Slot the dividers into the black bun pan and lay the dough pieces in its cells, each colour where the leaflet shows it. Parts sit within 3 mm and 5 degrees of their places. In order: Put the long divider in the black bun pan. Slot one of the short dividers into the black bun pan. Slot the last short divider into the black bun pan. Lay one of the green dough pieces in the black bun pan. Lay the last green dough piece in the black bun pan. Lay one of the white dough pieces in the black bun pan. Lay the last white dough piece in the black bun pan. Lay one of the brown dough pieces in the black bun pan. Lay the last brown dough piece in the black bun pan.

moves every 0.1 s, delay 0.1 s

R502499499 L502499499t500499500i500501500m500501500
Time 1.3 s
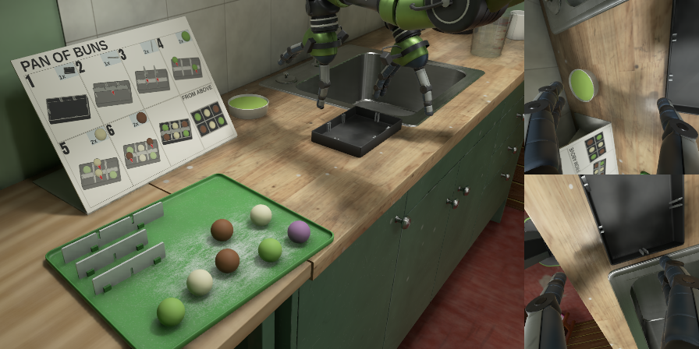C530 R583610534500600500440500580126t500425646i512574647m488574647e647530510 L524599540471588538553548430126t500575645i512426647m488426647e583537461

R502498504501500501500 L500499493t500491500i500509500m500509500
R502497511502501503500 L496500482500499501500t500488500i500512500m500512500
R503495522503501506500 L491502466499498503500t500489500i500511500m500511500
R504493532505502509500 L487504451498496504500t500489500i500511500m500511500
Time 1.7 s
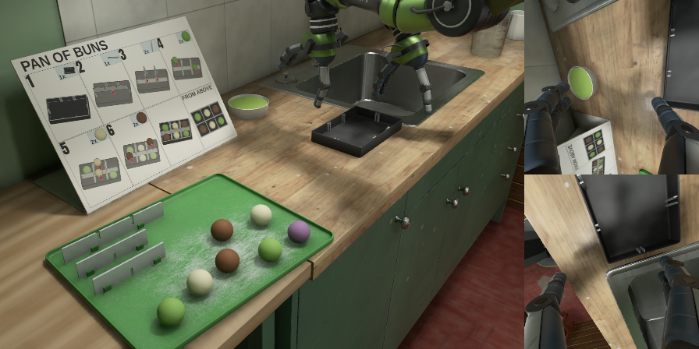C530 R583610538497600502440497580126t500425646i512574647m488574647e648531511 L522600535470588538553548430109t500564646i512438647m488438647e584540458

R506491540507502510500 L484505441497495504500t500489500i500511500m500511500
R510489545508503511500 L483505436497495504500t500489500i500511500m500511500
R513488547509503511500 L482505434497495505500t500489500i500511500m500511500
R517488547509503511500 L482505434497495505500t500489500i500511500m500511500
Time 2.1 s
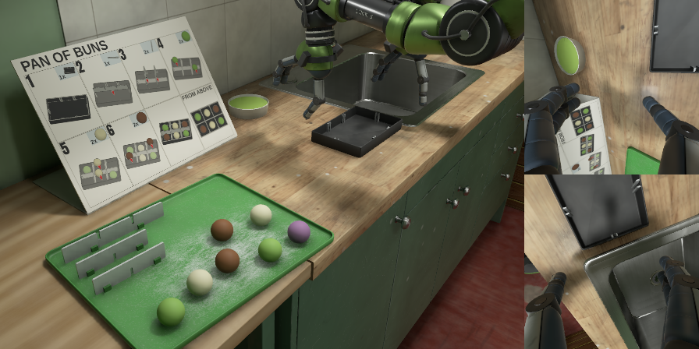C530 R585607550487599509443485581126t500425646i512574647m488574647e653534513 L517601517465587534555549432086t500552646i512449647m488449647e586546449

R521488546510503511500 L482504434496495506500t500489500i500511500m500511500
R526488544510503510500 L482503434496494506500t500489500i500511500m500511500
R532490541510503509500 L482502434495494505500t500489500i500512500m500512500
R536491538510503508500 L481502434495494505500t500488500i500512500m500512500
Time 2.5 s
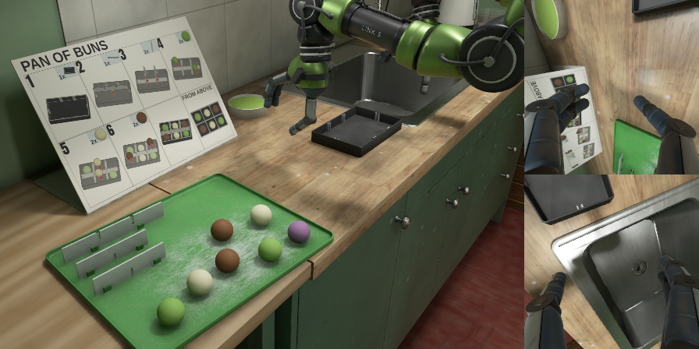C530 R591603566475595520449469580126t500425646i512574647m488574647e663540514 L510603494457586528556549433059t500539646i512462647m488462647e590552437

R540492533510503507500 L481502434494494504500t500488500i500512500m500512500
R543493529510504506500 L481502434493493503500t500487500i500513500m500513500
R547495524510504505500 L481501434492493502500t500487500i500513500m500513500
R549497519510504504500 L481501434492493502500t500494498i500504499m500504499
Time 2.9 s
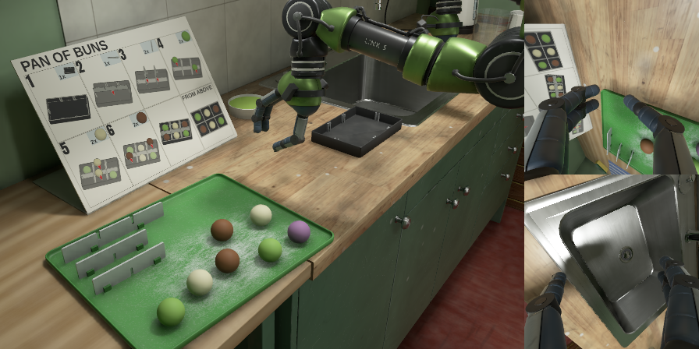C530 R604600578469589532455456578126t500425646i512574647m488574647e674547513 L503604472452586519558547434030t500524646i512477647m488477647e593555429

R551498513509503504500 L481501435492493501500t500486494i500511496m500511496
R552499509508503503500 L481501435491493500500t500495499i500504499m500504499
R553499504507503502500 L481501434491493499500t500490497i500509498m500509498
R554499500507503501500 L481501434491493498500t500487495i500511497m500511497
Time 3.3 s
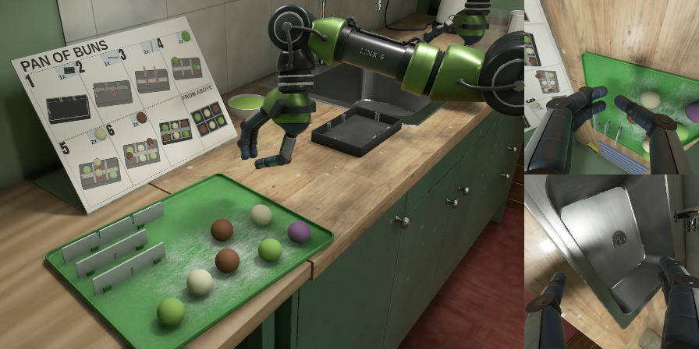C530 R621600583466584542460447574126t500425646i512574647m488574647e686554506 L495605450451587507563541435010t500513643i512486645m488486645e592556424

R554499496507503500500 L481501434491493497500t500501501i500500501m500500501
R553499492507503500500 L480501435491493496500t500510504i500494502m500494502
R552499489506503500500 L480501435491494494500i500492503m500492503
R551498486506504499500 L480501434492494493500
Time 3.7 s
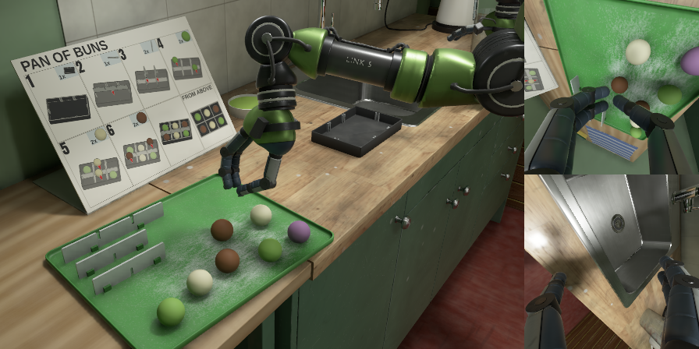C530 R639599582467580550463441571126t500425646i512574647m488574647e697559497 L488606427454589495570532436009t500513644i512487645m488487645e587554420

R548497485505503499500 L480500435492494492500
R543496485505503499500 L481500438493494492500
R535496487 L484500447494494492500
R526497490503502499500 L489500460496496494500
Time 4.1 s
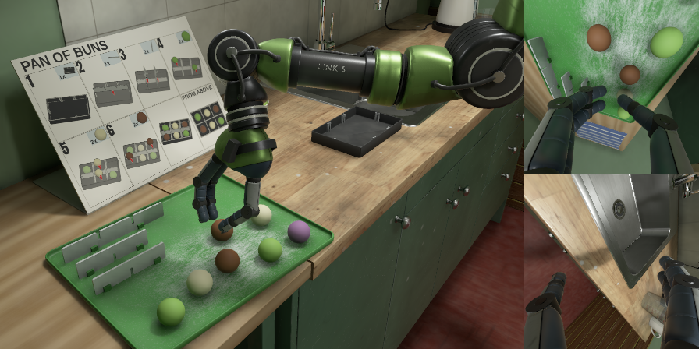C530 R655598577469577555465437569126t500425646i512574647m488574647e706561485 L481606405463592485576520439015t500517645i512485647m488485647e576549416

R516498493 L494499475497497496500
L498499488
hold
hold
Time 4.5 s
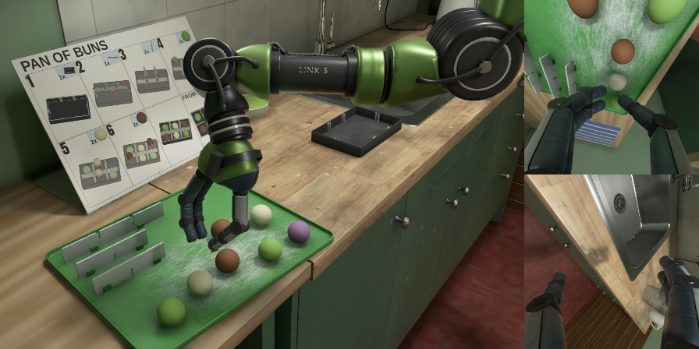C530 R660598575471577557465436568126t500425646i512574647m488574647e709561479 L479607397469593481579514441015t500517645i512485647m488485647e569545414

hold
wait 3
R502499500 L502498499
R503499500
hold
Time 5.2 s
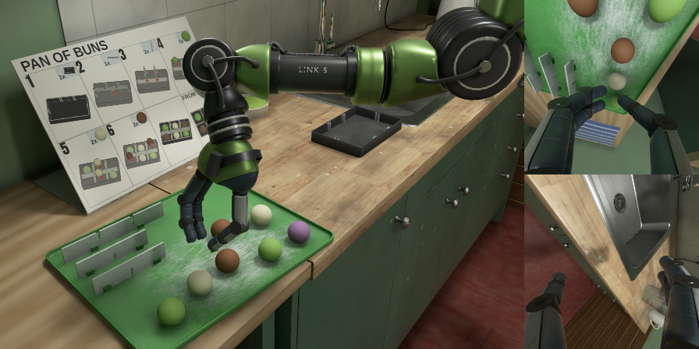C530 R660598575471577557465436568126t500425646i512574647m488574647e709561479 L479606397469593480579514441015t500517645i512485647m488485647e568545413

L502498500
hold
hold
hold
B501504497
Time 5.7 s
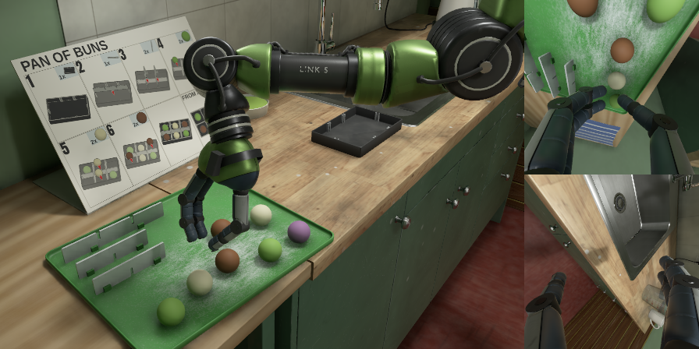C530 R660598575471577557465436568126t500425646i512574647m488574647e709561479 L479606397469593480579514441015t500517645i512485647m488485647e569545413

B503513490
B505526482
B508537474
B510546468
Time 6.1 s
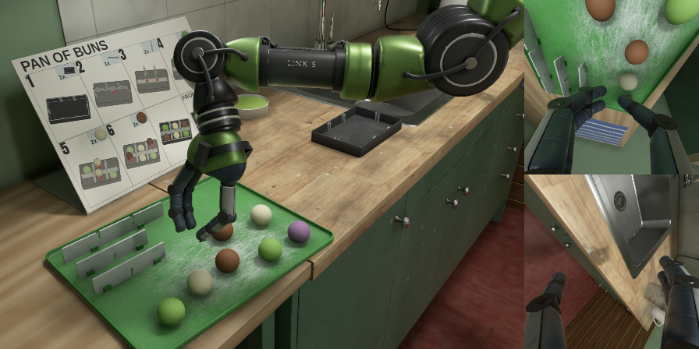C530 R660598573472577558468436570126t500425646i512574647m488574647e705561476 L472605402467593481577515438015t500517645i512485647m488485647e563545414

B511551464
B511552463
B511548465
B510542469
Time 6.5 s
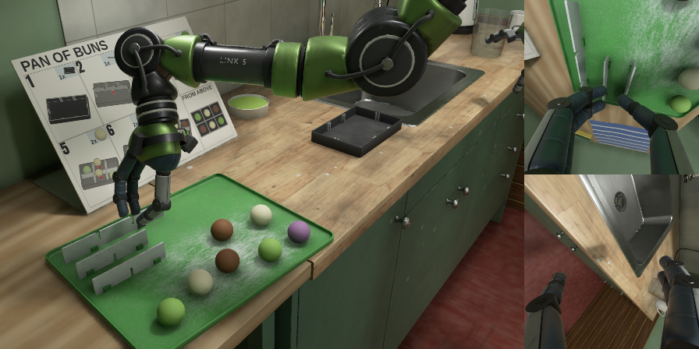C530 R653597564480577561475436572126t500425646i512574647m488574647e690561464 L447607414466593485570514430015t500517645i512485647m488485647e542545418

B507533476
B504521484
hold
hold
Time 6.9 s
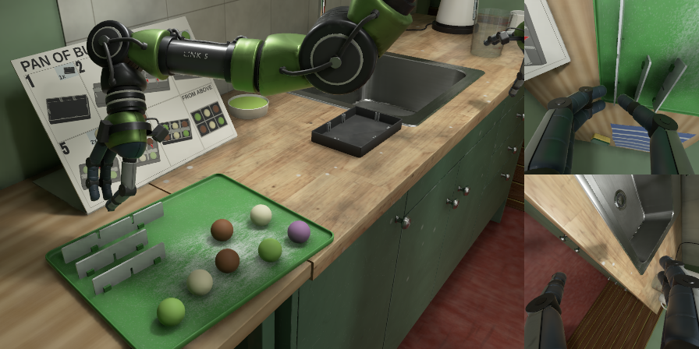C530 R650598560484577562480436574126t500425646i512574647m488574647e679561457 L435607424465593487565514425015t500517645i512485647m488485647e528545422

hold
hold
hold
hold
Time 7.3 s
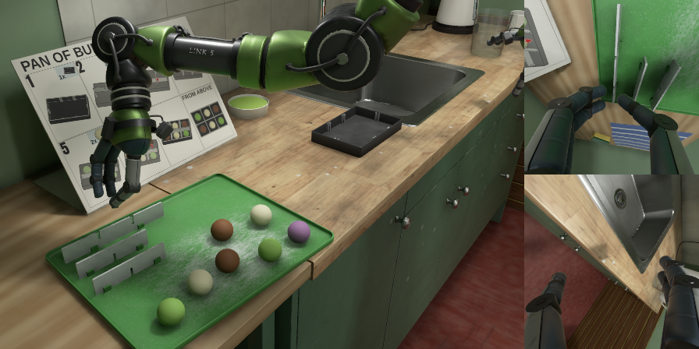C530 R652598560483577562480436574126t500425646i512574647m488574647e679561456 L437606424465593487565514425015t500517645i512485647m488485647e528545422

hold
hold
hold
hold
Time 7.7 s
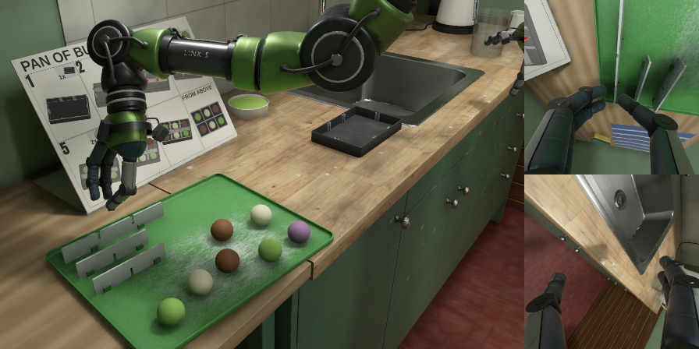C530 R651598560483577562480436574126t500425646i512574647m488574647e679561457 L436606424465593487565514425015t500517645i512485647m488485647e528545422

hold
hold
hold
hold
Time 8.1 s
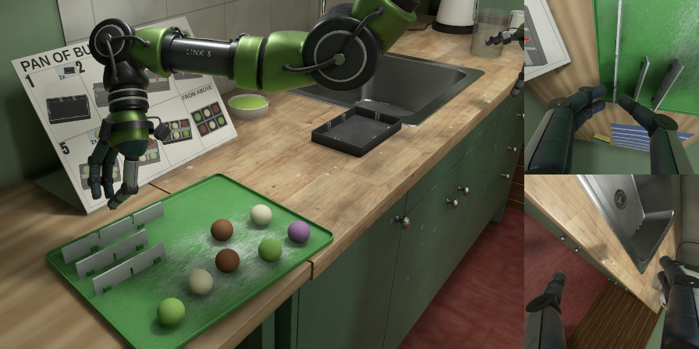C530 R651598560483577562480436574126t500425646i512574647m488574647e679561456 L437606424465593487565514425015t500517645i512485647m488485647e528545422

hold
hold
hold
hold
L502510501
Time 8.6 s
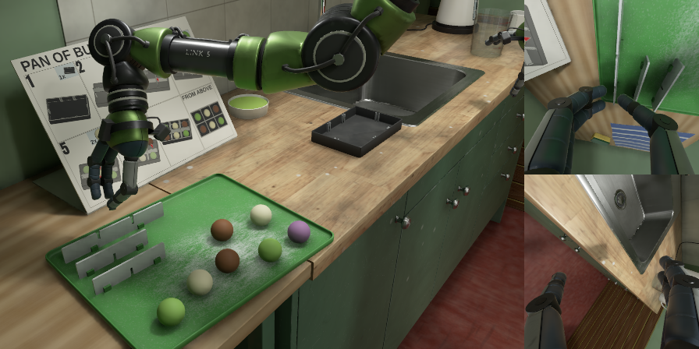C530 R651598560483577562480436574126t500425646i512574647m488574647e679561456 L437606424465593487565514425015t500517645i512485647m488485647e528545422

L502521502500499500500
L502531503
L502535502
L502534501
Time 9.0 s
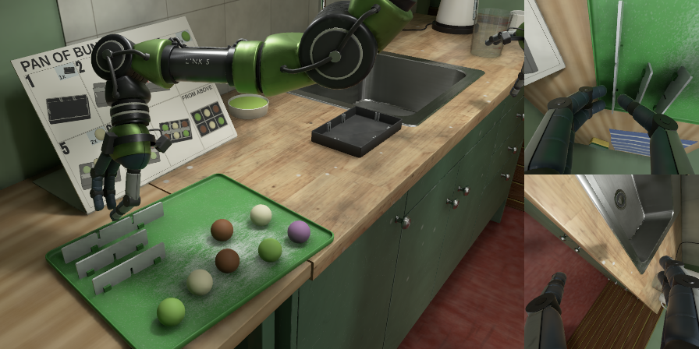C530 R651598560483577562480436574126t500425646i512574647m488574647e679561456 L437615425465593487566514426015t500517645i512485647m488485647e526544422

L502528500
L502517500
L502508500
hold
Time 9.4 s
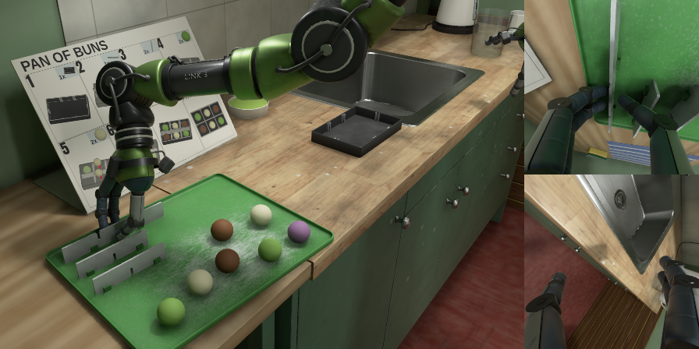C530 R651598560483577562480436574126t500425646i512574647m488574647e679561456 L437623425465593487566514426015t500517645i512485647m488485647e524542423

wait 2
Lt500497500i500504500m500504500
Lt500496500i500505500m500505500
Lt500496500i500505500m500505500
Lt500496500i500505500m500505500
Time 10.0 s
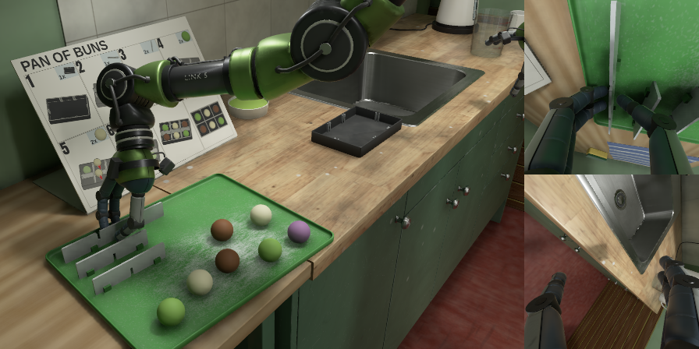C530 R651598560483577562480436574126t500425646i512574647m488574647e679561456 L437623425465593487566514426011t500515645i512487647m488487647e524542423

Lt500496500i500505500m500505500
Lt500496500i500505500m500505500
Lt500496500i500505500m500505500
Lt500496498i500504498m500503498
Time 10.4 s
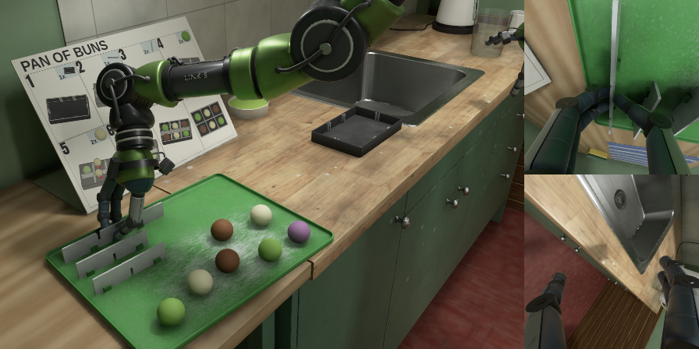C530 R651598560483577562480436574126t500425646i512574647m488574647e679561456 L437623425465593487566514426001t500510645i512492647m488492647e524542423

Lt500487493i500511494m500510494
Lt500478487i500517490m500517490
Lt500477486i500519490m500518490
L501497499t500478487m500518491
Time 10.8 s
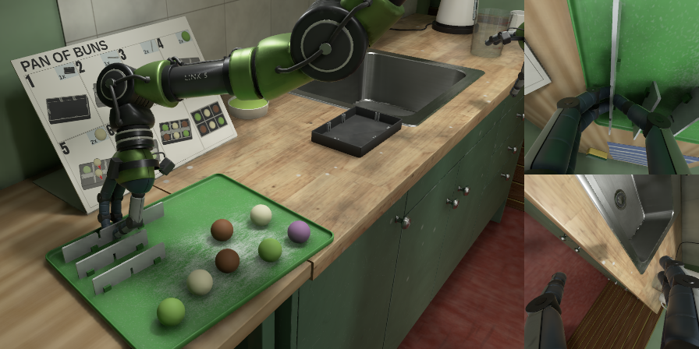C530 R651598560483577562480436574126t500425646i512574647m488574647e679561456 L437623425465593487566514426000t500508644i512494646m488494646e524542423

L501493499
L501483499
L503473501500501500500
L510465507500506500500
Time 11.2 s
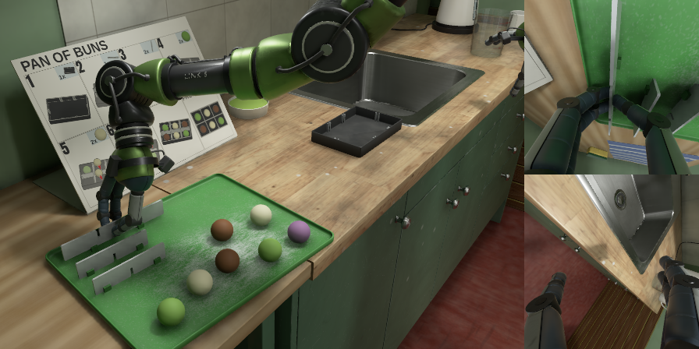C530 R651598560483577562480436574126t500425646i512574647m488574647e679561456 L437621425465593487566514426000t500508644i512494646m488494646e525543423

L520463515500513500500
L528470521500519501500
L533480525500522500500
L535489526500524500500
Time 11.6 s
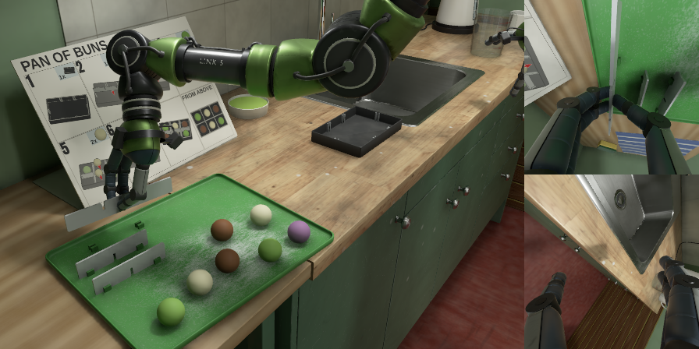C530 R651598560483577562480436574126t500425646i512574647m488574647e679561456 L441610429464593491556514419000t500508644i512494646m488494646e534549422

L535494527500524500500
L535497527500525500500
L534498527500524500500
L534499527500524500500
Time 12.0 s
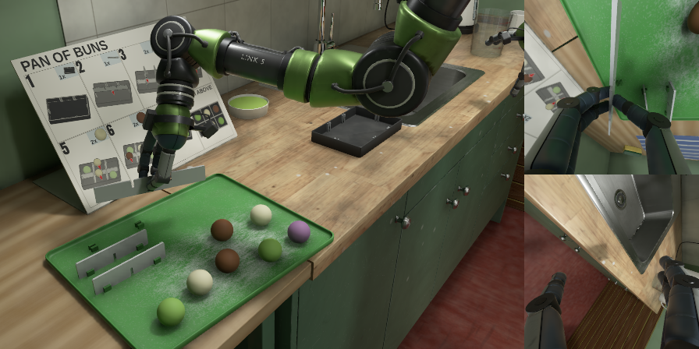C530 R651598560483577562480436574126t500425646i512574647m488574647e679561457 L454607440463593503528514405000t500508644i512494646m488494646e551556420

L534499527500524500500
L534499527501525500500
L534499527501525500500
L534499527501525500500
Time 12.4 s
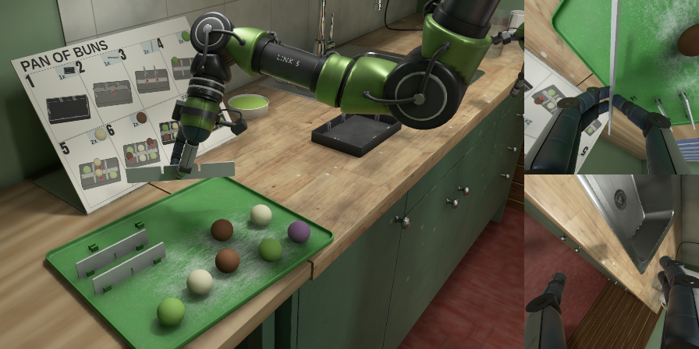C530 R651598560483577562480436574126t500425646i512574647m488574647e679561457 L464607448465593512504514401000t500508644i512494646m488494646e559559418

L534499527500524500500
L534499527500524500500
L534500527500524500500
L533500527501525500500
